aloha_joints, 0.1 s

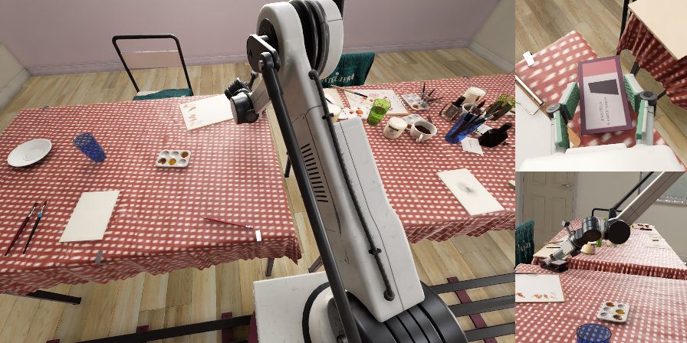R joints -13 57 139 -38 57 51, 921 77 44, 65 -38 -66, -46 -88 5, 65. Torso joints 253. Camera 53 190 670, 59 -8 -80, -13 -99 0
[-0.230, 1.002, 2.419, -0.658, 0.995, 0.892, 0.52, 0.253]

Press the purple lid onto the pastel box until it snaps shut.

[-0.232, 1.023, 2.413, -0.655, 1.023, 0.870, 0.47, 0.253]
